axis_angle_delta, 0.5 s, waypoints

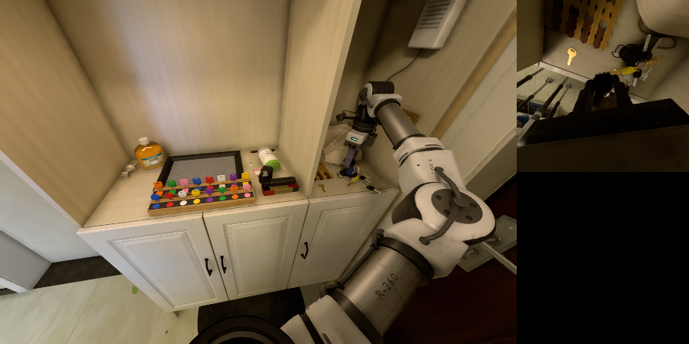R 689 -449 112, 1 0 -100, 55 -83 1, 33. Base. Head -12 38. Camera 254 -18 460, 77 -17 -61, -21 -98 0

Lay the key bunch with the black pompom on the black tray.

position: -0.8 0.0 2.8; rotation: -0.04 0.97 0.24 0.2; gripper: 0.0
base: 0.0 0.0 0.0
head: -0.1 0.0
